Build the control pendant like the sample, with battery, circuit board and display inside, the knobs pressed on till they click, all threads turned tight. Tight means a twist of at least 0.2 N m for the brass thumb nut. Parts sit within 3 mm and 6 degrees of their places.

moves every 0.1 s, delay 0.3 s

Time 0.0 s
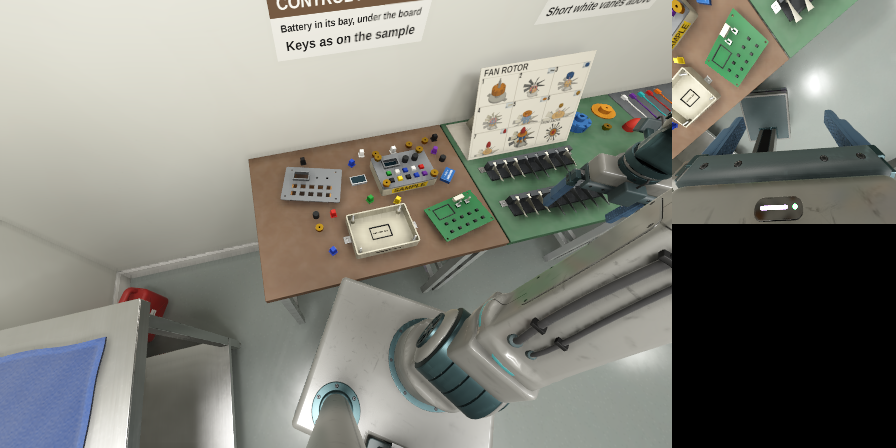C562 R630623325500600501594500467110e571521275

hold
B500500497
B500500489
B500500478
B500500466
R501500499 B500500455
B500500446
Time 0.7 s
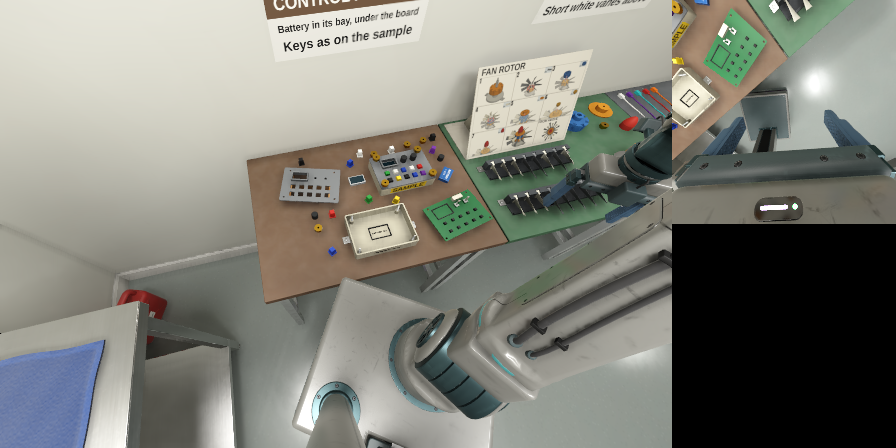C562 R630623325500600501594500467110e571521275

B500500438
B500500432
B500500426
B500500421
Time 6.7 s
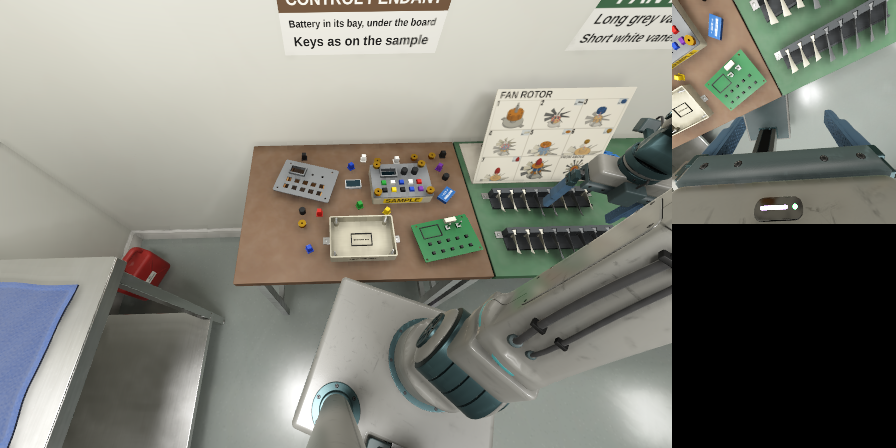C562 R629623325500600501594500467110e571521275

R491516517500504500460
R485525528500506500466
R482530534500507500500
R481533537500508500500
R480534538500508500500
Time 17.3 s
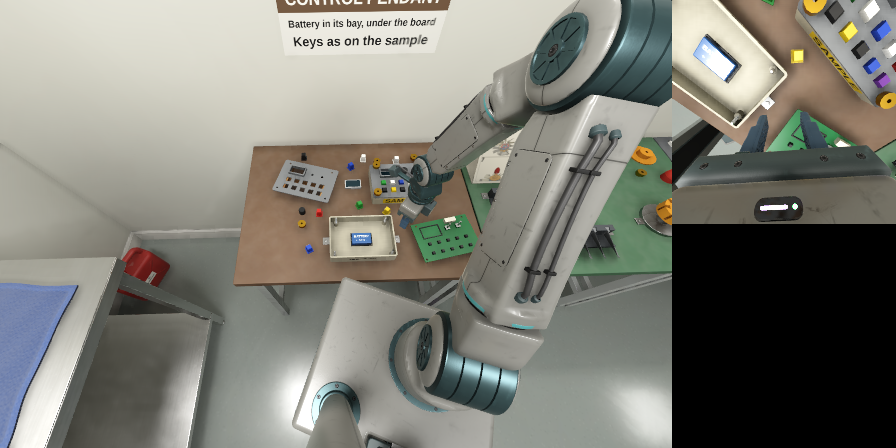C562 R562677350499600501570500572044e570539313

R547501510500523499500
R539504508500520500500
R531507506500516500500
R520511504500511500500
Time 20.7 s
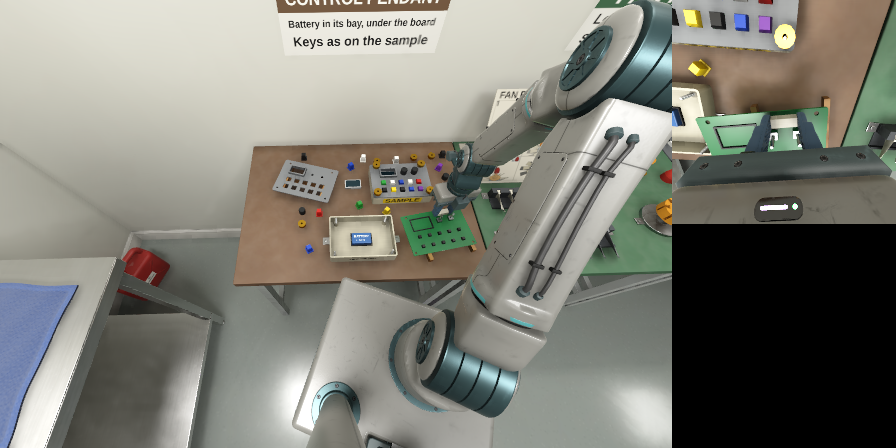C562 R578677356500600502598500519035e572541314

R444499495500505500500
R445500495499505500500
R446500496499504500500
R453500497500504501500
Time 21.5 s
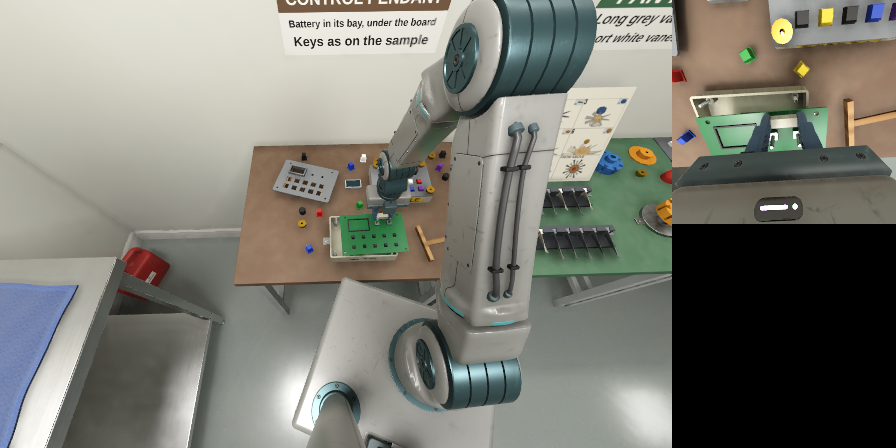C562 R534678353500600501600500505035e542539316

R496510499
hold
R500502500
hold
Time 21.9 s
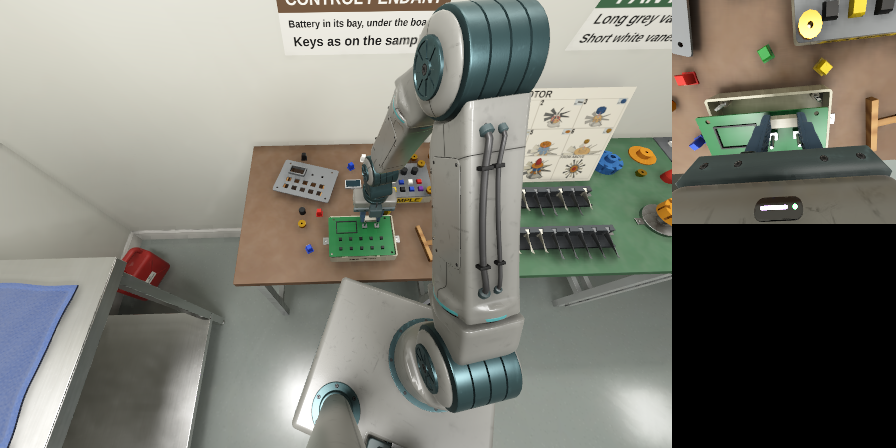C562 R529682352500600501600500503035e538542318

hold
R501499500
R502499501
R503500503
R503501505
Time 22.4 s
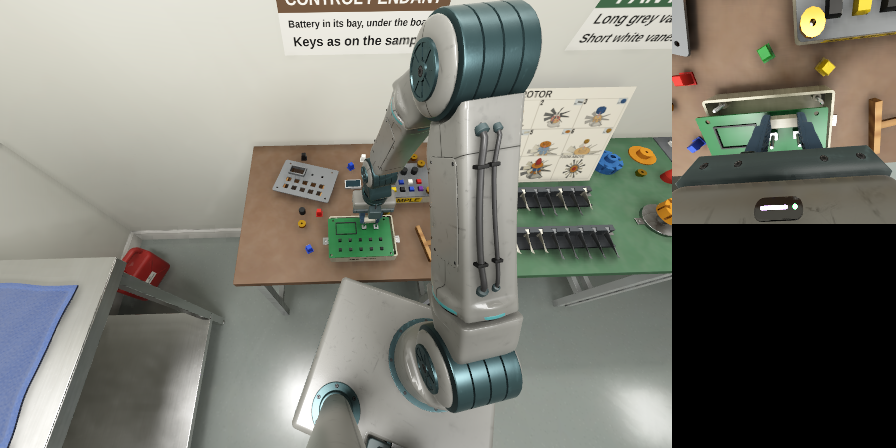C562 R529683352500600501600500503035e538543319

R503501505
R504501505
R504501504
R503502503
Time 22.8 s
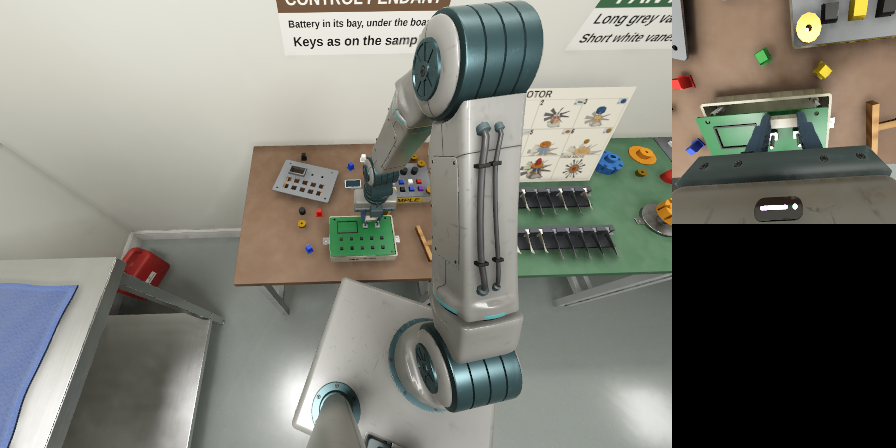C562 R530683354500600501600500503035e539544320

R501504501
R500505500
R500506500
R500506500
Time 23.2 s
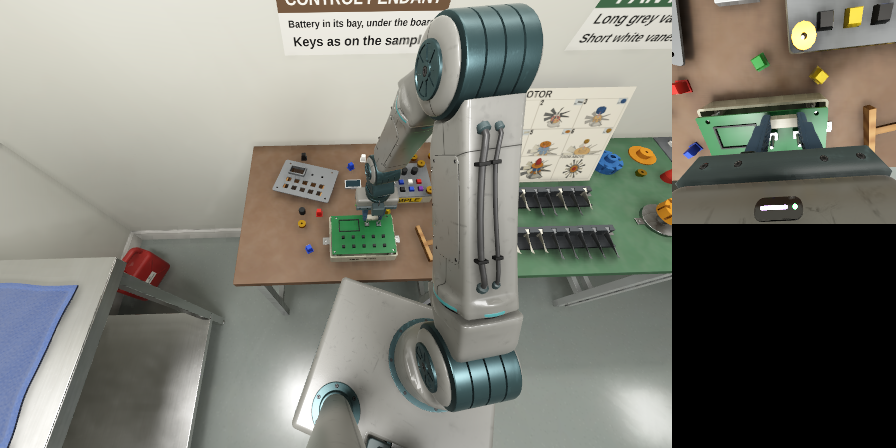C562 R531684355500600501600500503035e539545321

R500505500
R500505500
R500505500
R500506500
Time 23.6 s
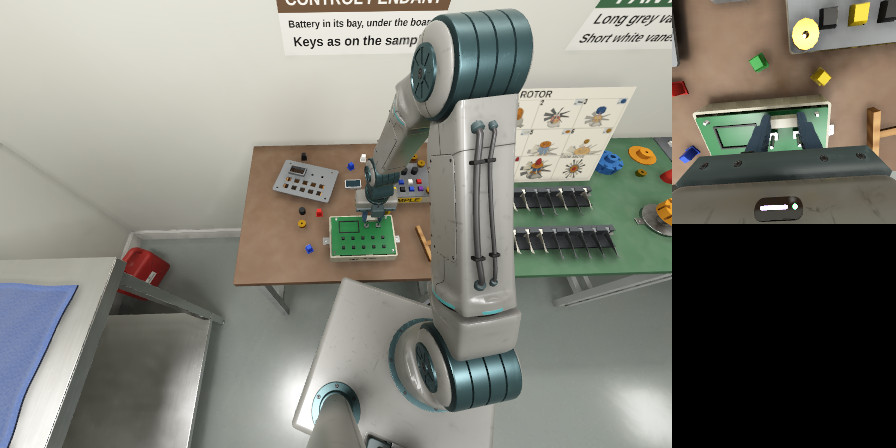C562 R531687355500600501600500503035e539547323

R500506500
R500505499
R500505499
R501504499
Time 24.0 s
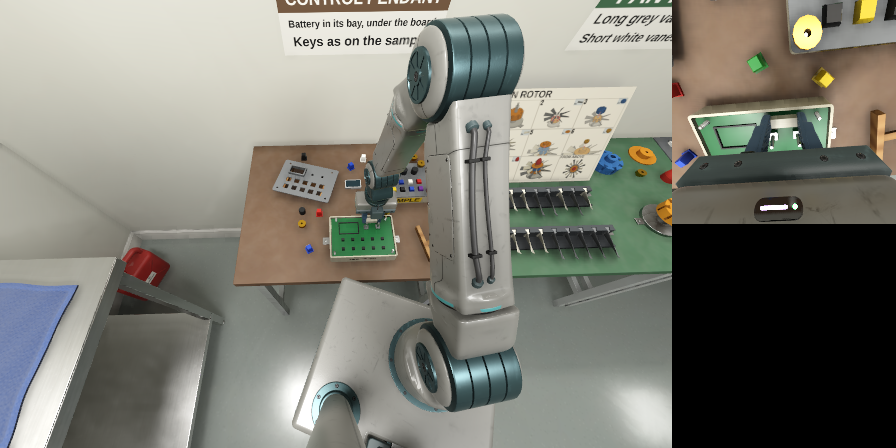C562 R531689355500600501600500503035e538549324

R500503500
R500501500
hold
R500500500
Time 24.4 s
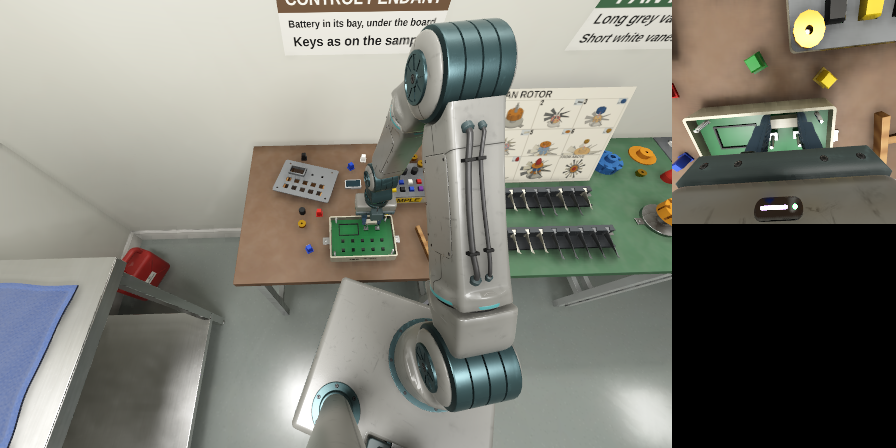C562 R531691355500600501600500503035e538550325

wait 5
R500500500500500500510
R500500500500500500509
hold
hold
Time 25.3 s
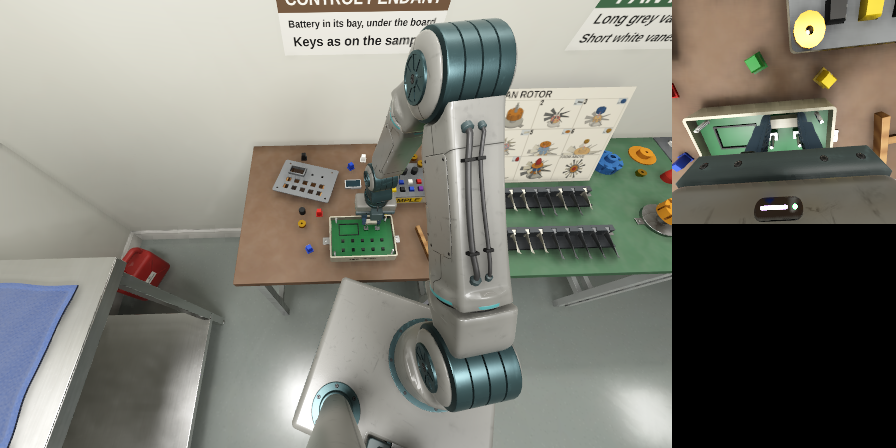C562 R531691355500600501600500503043e538550325

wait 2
R500488500500499500500
R500476501500495500500
R497469509500482500500
R494471519500468500500
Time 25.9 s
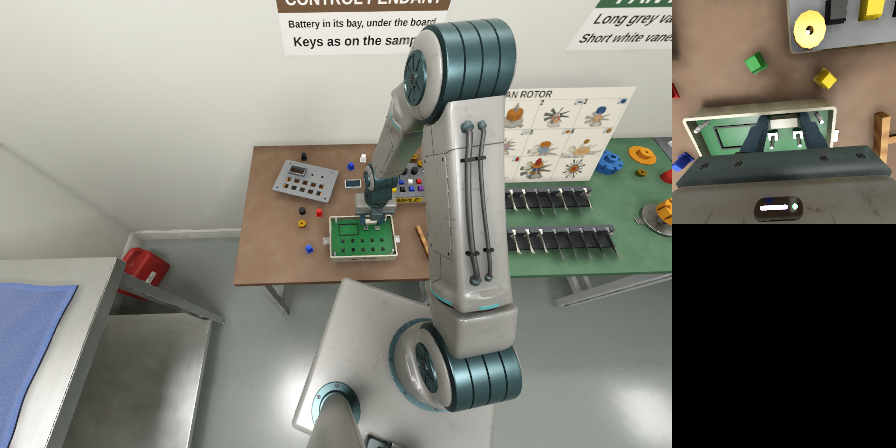C562 R531689355500600501600500504044e538548324

R491480530500462500500
R489491537500461500500
R488498540499461500500
R487500541500461500500
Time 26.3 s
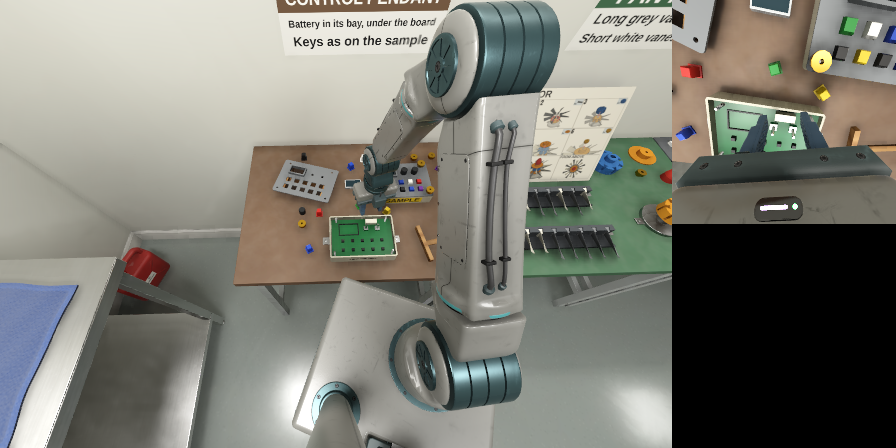C562 R529678362500600501591500541044e544543320

R487500540500461500500
R487500540500461500500
R488504539500461500500
R489510536501463501500
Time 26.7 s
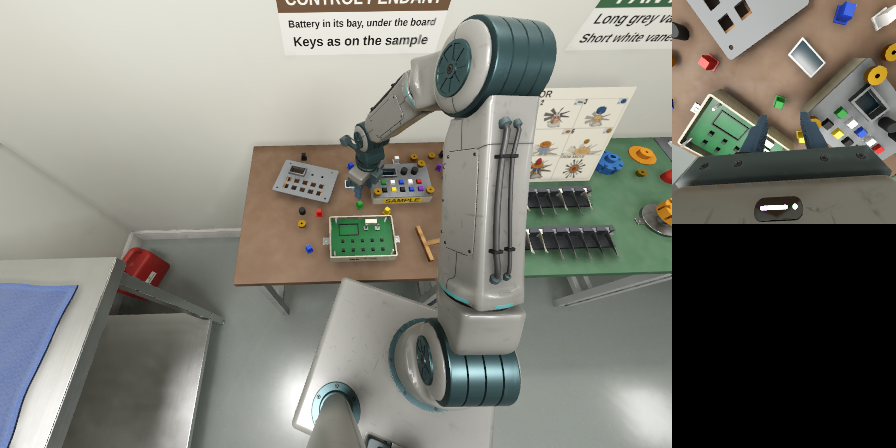C562 R523677379500600501554500584044e549551328

R492518525501473501500
R496524513501484500500
R497523504
R499518501500498500500
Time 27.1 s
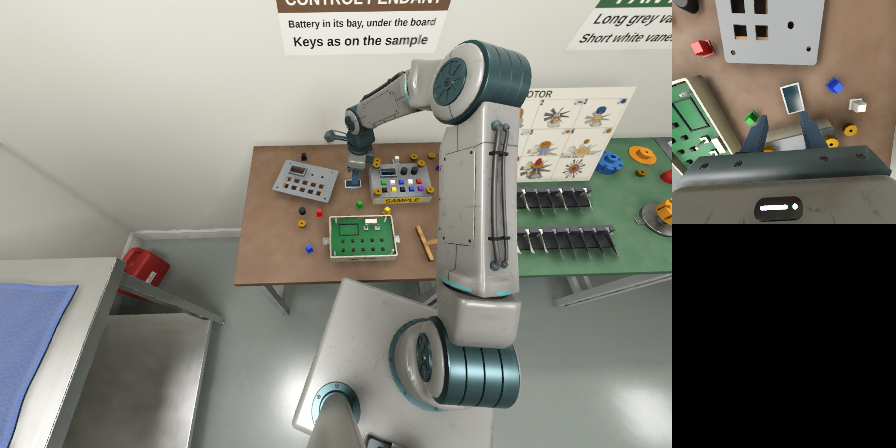C562 R519681394499600500507500600044e552564336

R500510500
hold
hold
R500500499
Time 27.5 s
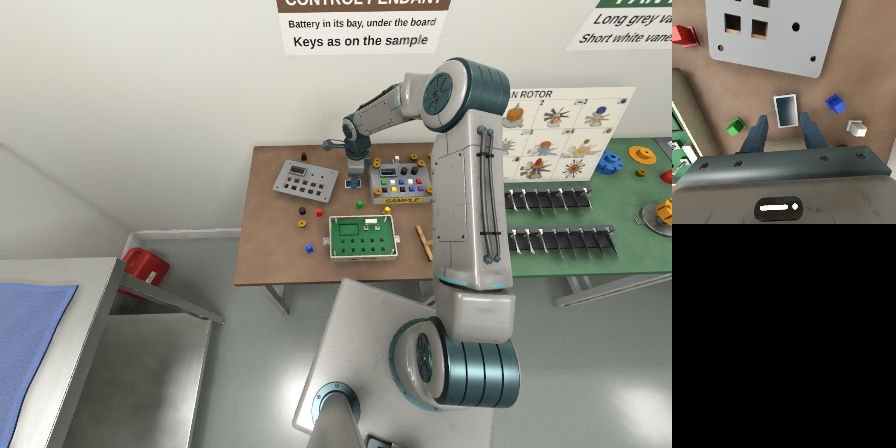C562 R518689395499600500501500600044e551570340

hold
hold
R501506501500498500508
R501513502500497500500
R500515502500497500500
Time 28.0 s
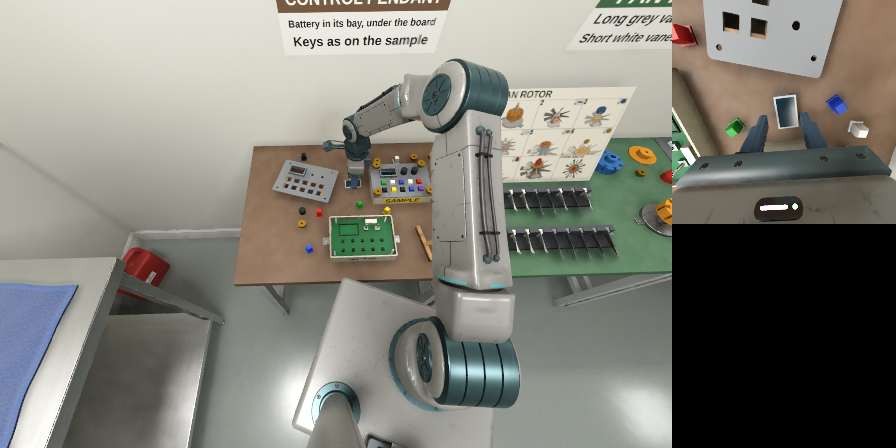C562 R518689395499600501501499600044e551570340

R499511501
R500508500501499500500
R500507501
hold
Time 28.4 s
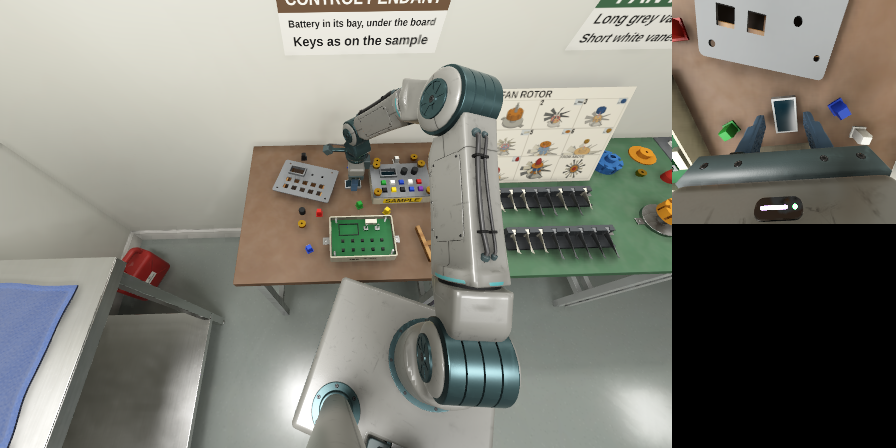C562 R518693395499600500498499600052e551573341

R500501500
hold
hold
R500500500500500500477
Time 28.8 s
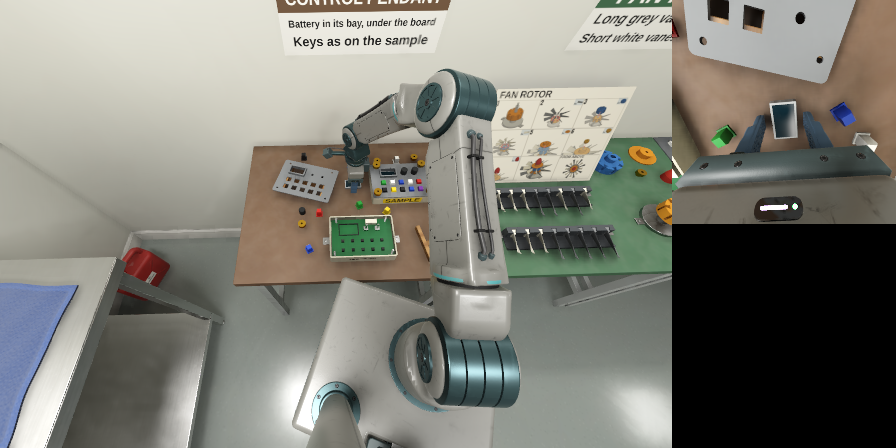C562 R518696396499600501497499600052e551575342

hold
hold
hold
hold
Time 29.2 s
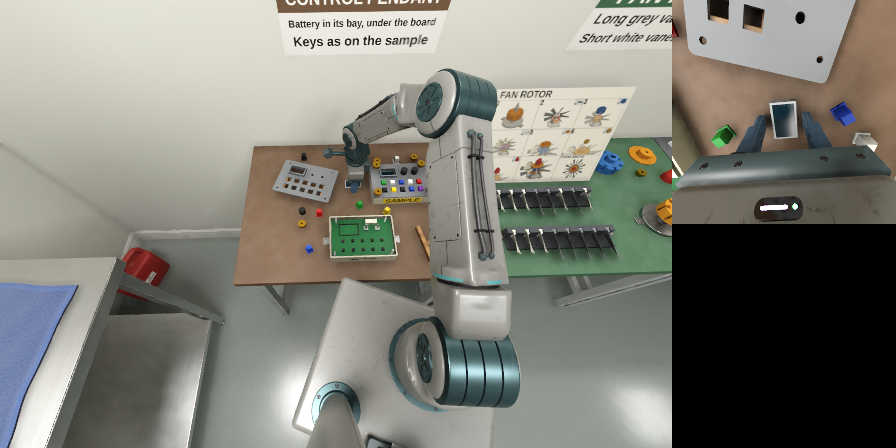C562 R518696396499600501497499600033e550575342

R500500500500500500494
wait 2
R500489500
R500476499
R500463496
R500458490499500500500
R498465476
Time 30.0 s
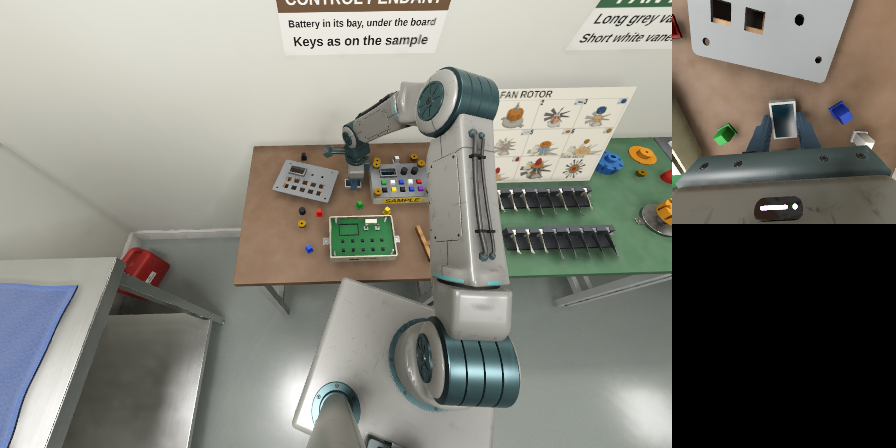C562 R518691396499600502497498600033e551571340

R496479460
R494491451
R494497448
R495500448
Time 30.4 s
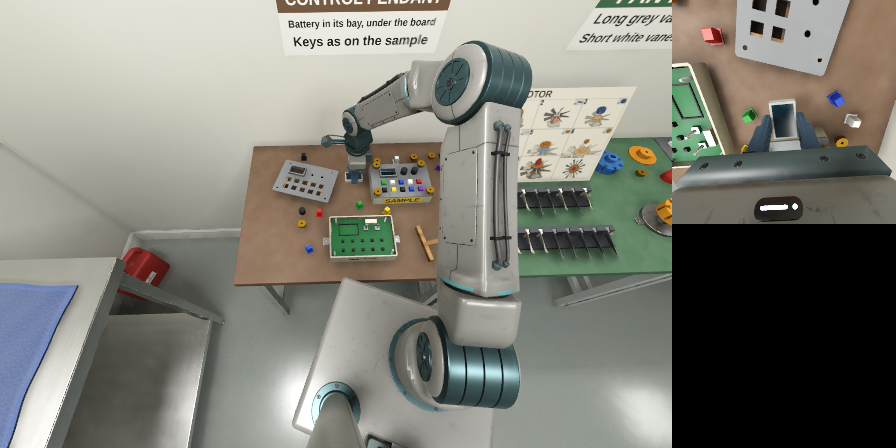C562 R517678386499600501497499600033e552558333

R495500448
R495502450
R495505453
R496512466
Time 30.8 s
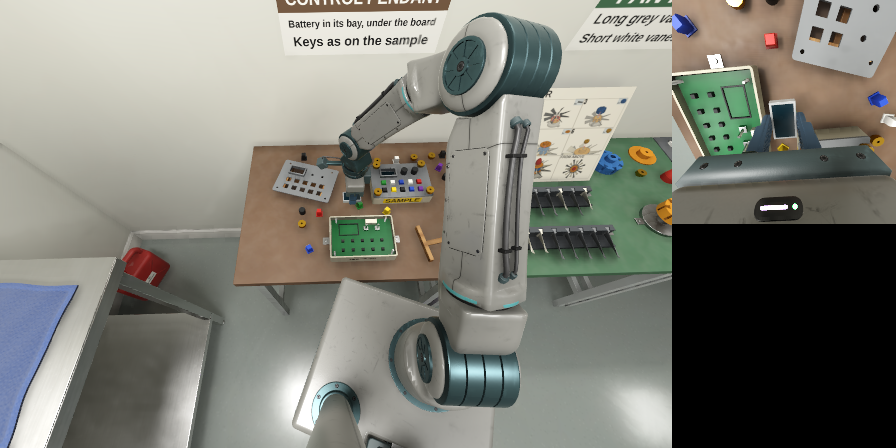C562 R515677364499600501497499600033e548547324

R498517480
R499520491
R500518497
R500514499
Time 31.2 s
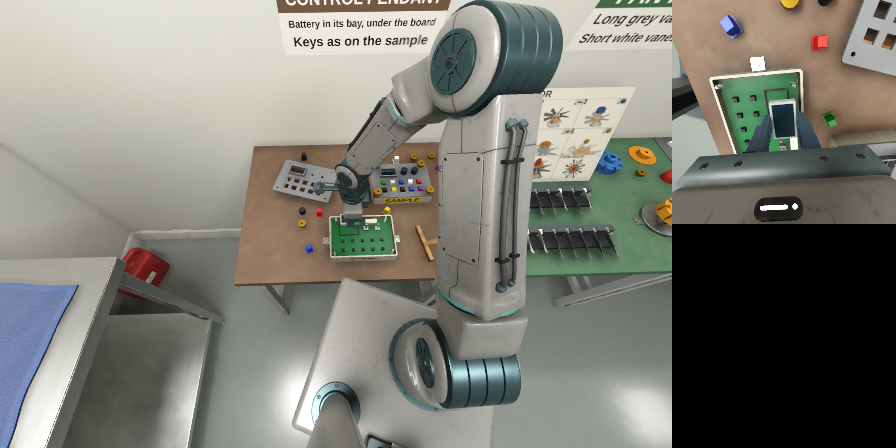C562 R513682350499600501497499600033e542545321

R500510500
R500506500
hold
hold
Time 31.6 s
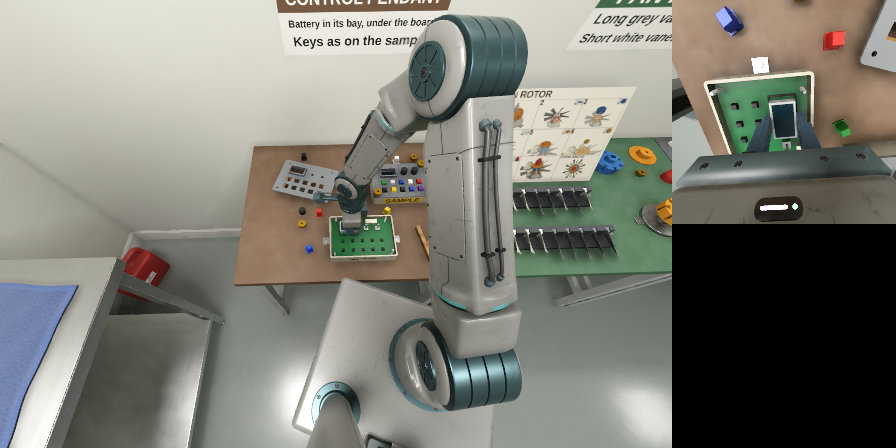C562 R513688349499600501497499600033e538548324

hold
R500500500
R501502500
R501504500
R500505500
R500504500
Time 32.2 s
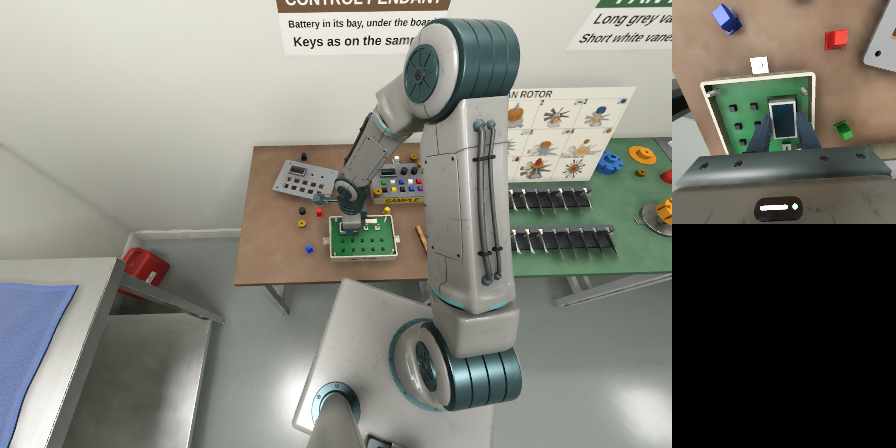C562 R513689349499600501497499600033e538549325

hold
hold
hold
R500501499500500500510
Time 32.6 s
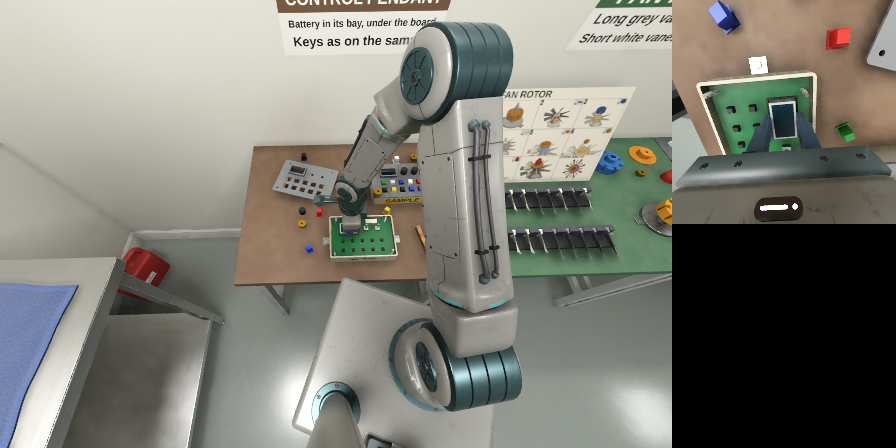C562 R513690349499600501497499600033e537550326

R500501499500500500509
hold
hold
hold
hold
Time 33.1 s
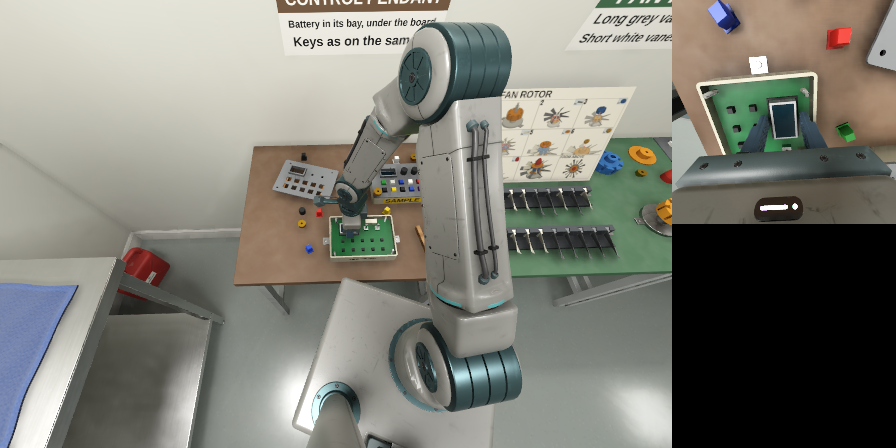C562 R513691349499600501497499600042e537550326

R500489500500501500500
R501478502500504500500
R504471507500516500500
R506472513500529500500
R508479523500536501500
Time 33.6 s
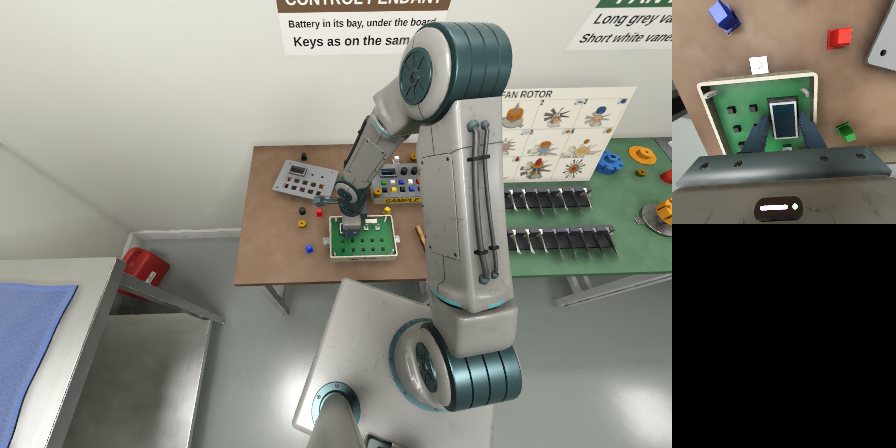C562 R514688348500600501498499600042e539547323

R511488530500538501500
R514496534499538500500
R514500534499537500500
R513506532500537500500
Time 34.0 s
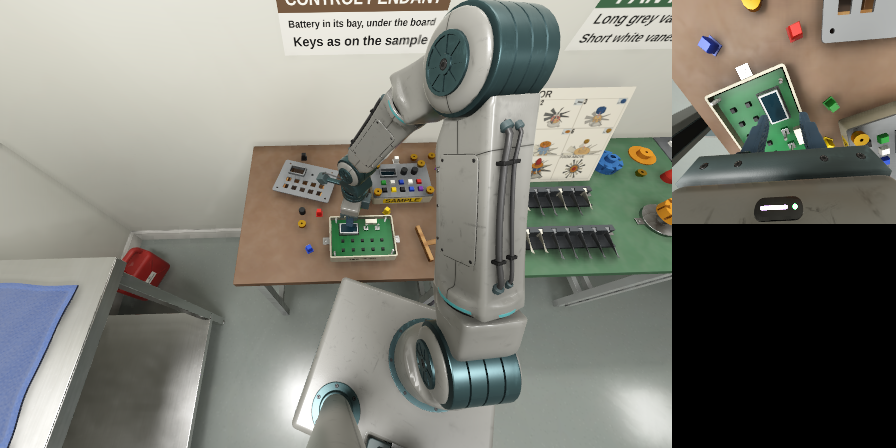C562 R516678356499600501539499592042e543543320

R512512529500535500500
R508519520500525500500
R504522510501513500500
R501521503
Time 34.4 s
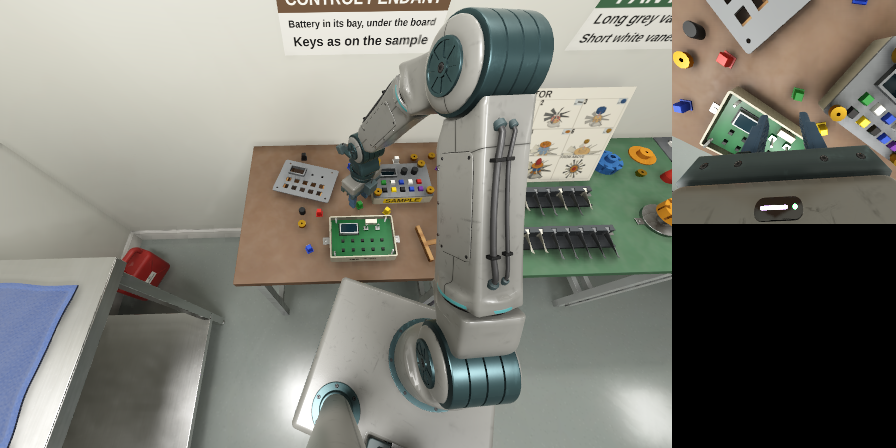C562 R522679370499600500581501558042e542548325

R500517500
R500510500500500500500
hold
hold
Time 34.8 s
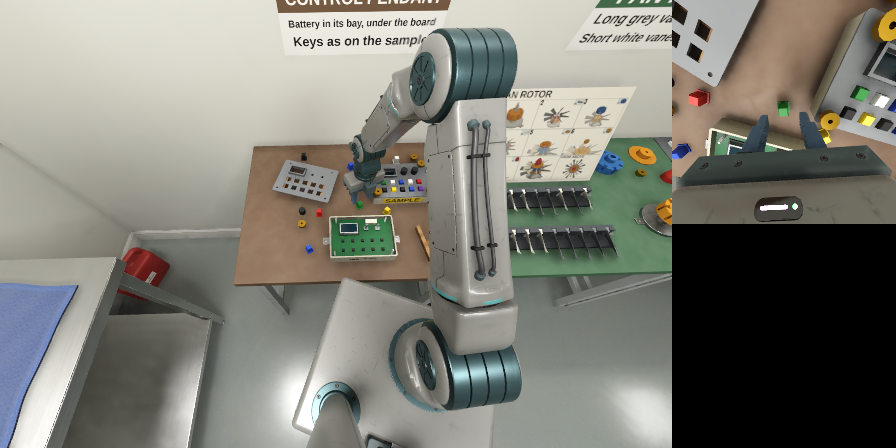C562 R523687374499600501590501543042e540555330

R500507500500500499490
R500514500
R500515500500501500500
R500511500
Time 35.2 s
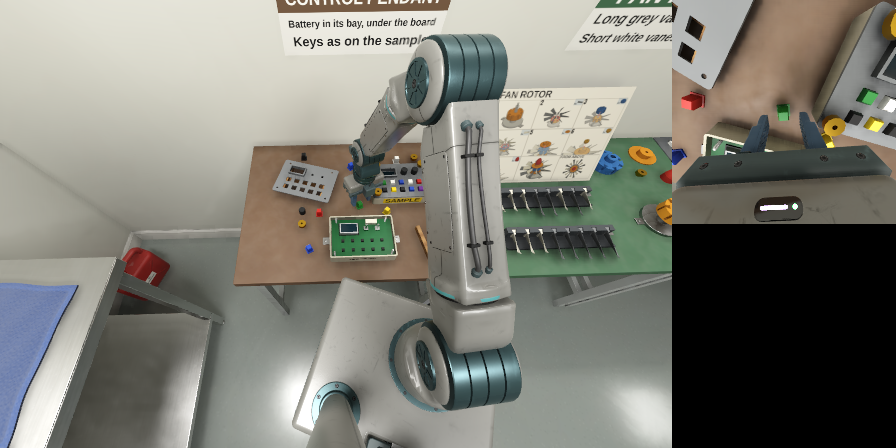C562 R523689374499600501590501543042e540556331

hold
hold
R500500500
R500500500
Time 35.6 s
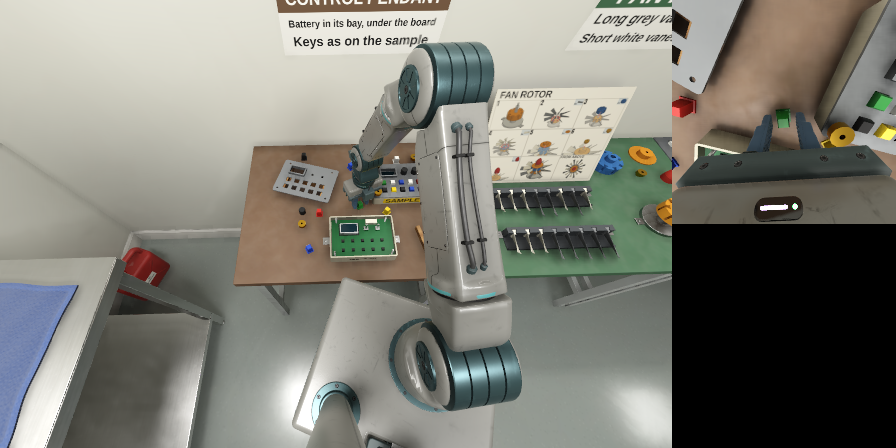C562 R523695374499600501591500542032e539559333

R500500500500500500480
hold
hold
hold
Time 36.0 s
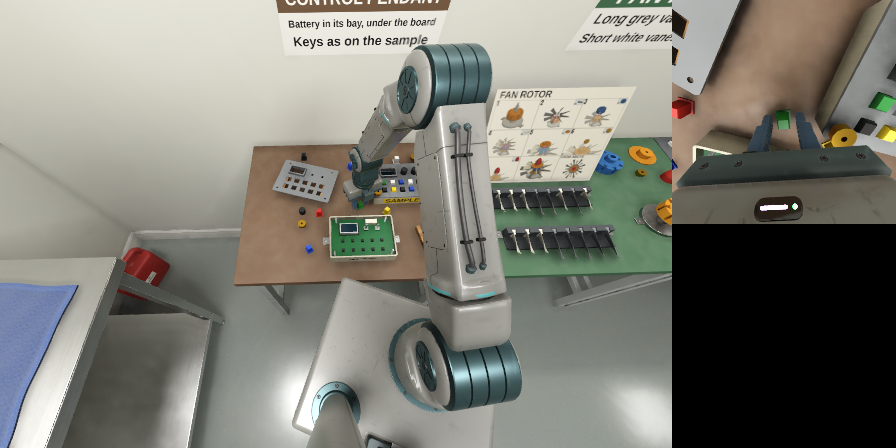C562 R523695374499600501591500542020e539559333

hold
R500500500500500500496
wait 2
R500487500
R500473499500502500500
R497460491500507500500
R492459480500511500500
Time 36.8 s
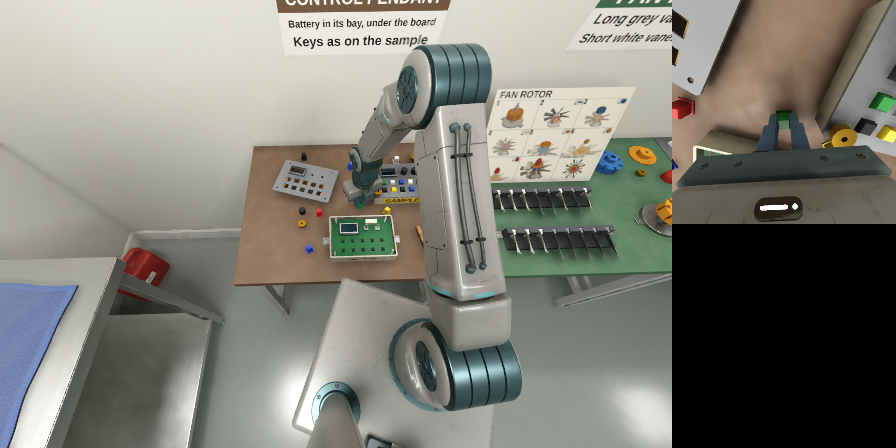C562 R523693374499600501591500542015e539558332

R485471465499514500500
R480486453499514500500
R479496448500514500500
R479500448500514500500
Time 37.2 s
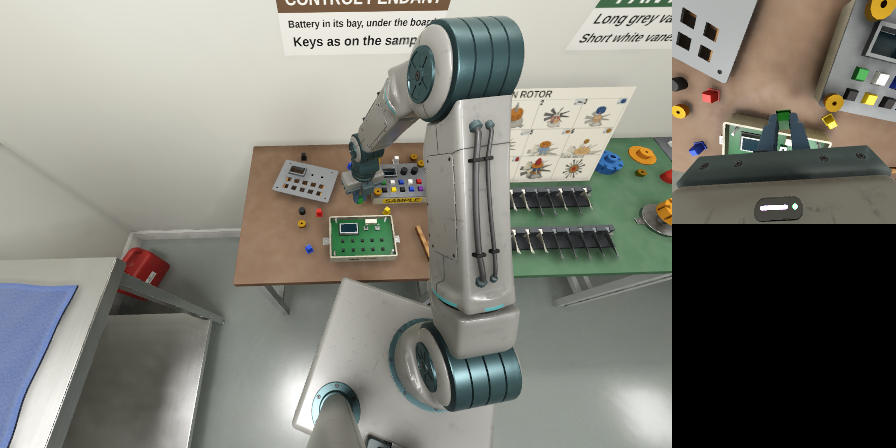C562 R520678366499600501596501529015e537545321

R482505455500512500500
R486510465499510500500
R491515479499506500500
R495517489500503500500
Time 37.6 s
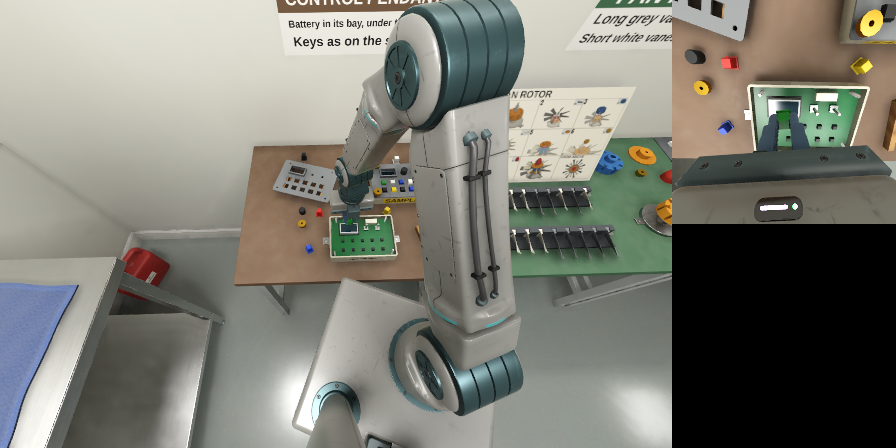C562 R511678345499600501600501510015e527539312

R498516496500501500500
R500512499
R501506500
hold
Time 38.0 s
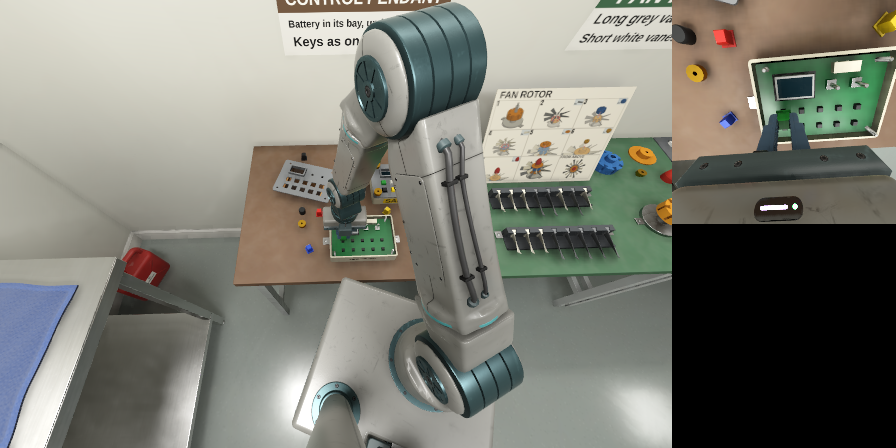C562 R509684339499600501600500503015e522543313

hold
R500500500
hold
R500502499
R500503499
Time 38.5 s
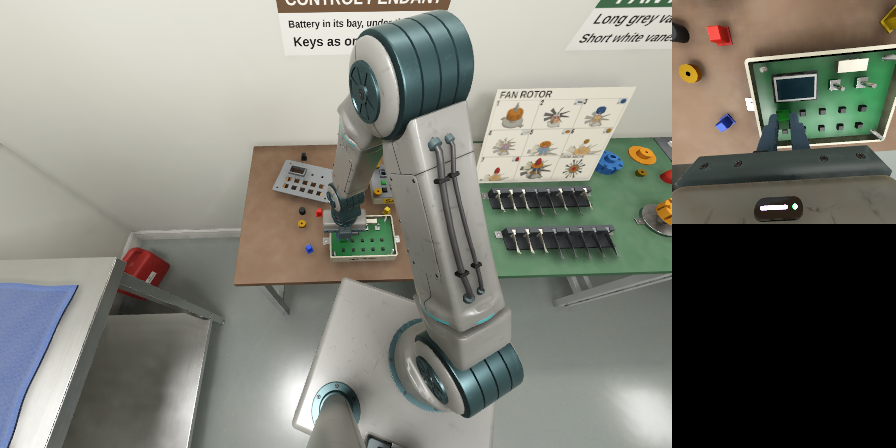C562 R509686339499600501600501503015e521544314

R500505499
R500505500
R500506500
R500506500
hold
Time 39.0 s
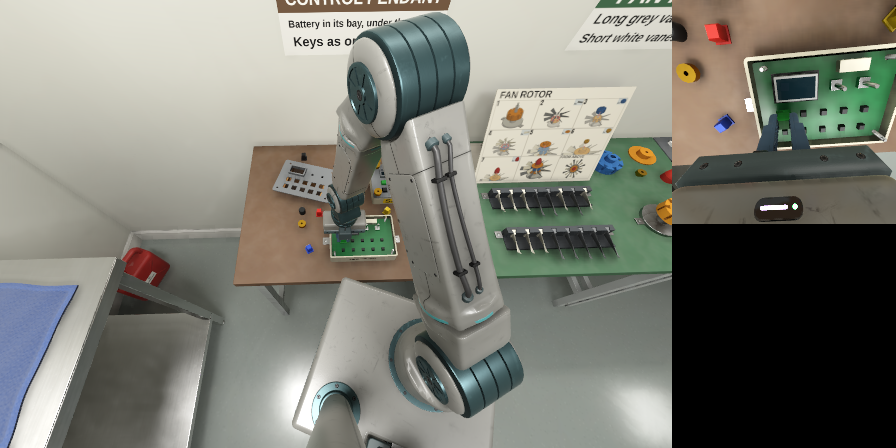C562 R509688338499600501600501503015e521545315

R500500500
hold
hold
hold
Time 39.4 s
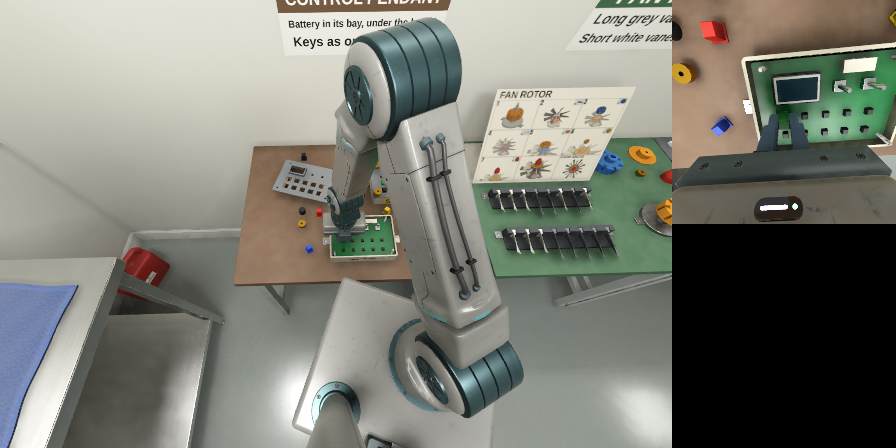C562 R508689338499600501600501503015e520546316

hold
hold
R500500500500500500510
R500500500500500500505
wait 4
R500488501
